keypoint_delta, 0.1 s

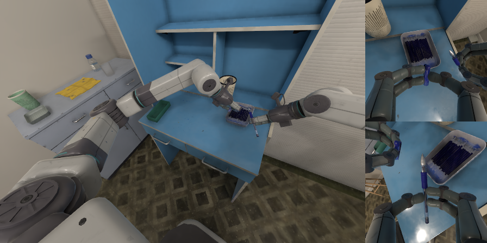R 243 453 365, -54 74 40, 83 41 37, 2, tips 0 -11 129, 12 8 130, -12 8 130. L 166 420 432, 53 82 21, 58 -17 -80, 4, tips 0 12 127, 12 -10 131, -12 -10 131. Camera 537, -11 74 67, 99 15 0

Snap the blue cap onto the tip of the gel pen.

R495501504504501502497497499t500515490i500487492m500486491 L507496511513485522514488510t500488494i500515489m500516489
